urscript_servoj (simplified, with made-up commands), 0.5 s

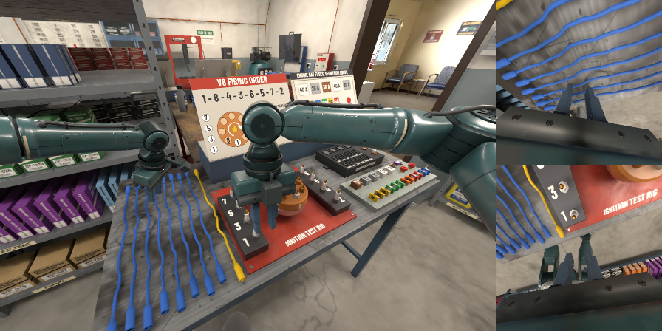R joints 102 24 -89 107 112 -96 69, 350 -50 1041, -18 -4 -98, 27 -96 -1, 23. L joints 110 34 -122 84 95 -81 -56, 540 270 962, 5 27 -96, -98 20 1, 23. Torso joints 395. Base. Camera 118 -4 1342, 83 -4 -55, -5 -100 0
right: servoj([1.7726, 0.4167, -1.5477, 1.8755, 1.9520, -1.6774, 1.2008])
right: rq_move(202)
left: servoj([1.9133, 0.6010, -2.1337, 1.4648, 1.6634, -1.4096, -0.9845])
left: rq_move(201)
set_torso([0.395])
set_base([0.000, 0.000, 0.0000])

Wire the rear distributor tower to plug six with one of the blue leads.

right: servoj([1.7000, 0.2607, -1.5789, 1.7109, 2.0051, -1.7187, 1.1295])
left: servoj([1.8674, 0.5401, -2.1825, 1.3392, 1.4742, -1.2933, -1.2966])
set_base([0.000, 0.000, -0.0002])
